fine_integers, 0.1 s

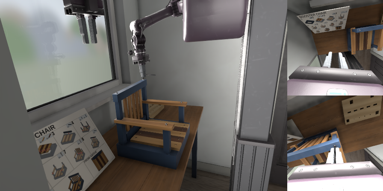R 446 -250 371, -8 3 -100, -23 -97 -1, 5. L 402 239 575, 0 0 -100, -24 -97 0, 20. Base. Camera 12 694 546, 41 -87 -29, -91 -41 -7
44559,-24952,37075,-31013,3681,1352,451,40237,23883,57537,31156,-3830,2,2049,0,0,0

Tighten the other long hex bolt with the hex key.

44597,-24964,36907,-30536,6223,1341,415,40238,23849,57553,31152,-3829,7,2049,-1,-2,-4
